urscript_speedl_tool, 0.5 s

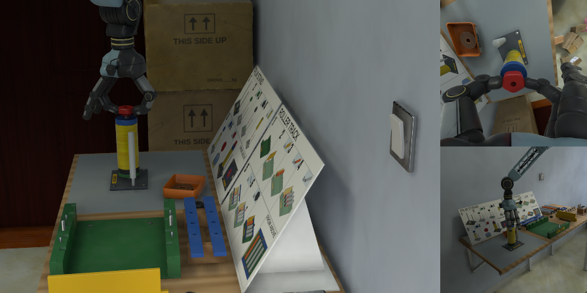R -255 536 1882, 0 100 0, -96 0 29, 36, tips 0 -31 157, 30 101 174, 0 28 159, -30 102 173. Camera 723, 0 32 95, 100 1 0

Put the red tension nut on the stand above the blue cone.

speedl(in_tool([0.001, -0.002, -0.001, -0.02, 0.00, 1.83]), a=5)
rq_move(221)
set_thumb([0.000, 0.000, 0.000])
set_index([0.000, -0.011, 0.003])
set_middle([0.000, 0.000, 0.000])
set_ring([0.000, -0.005, 0.002])
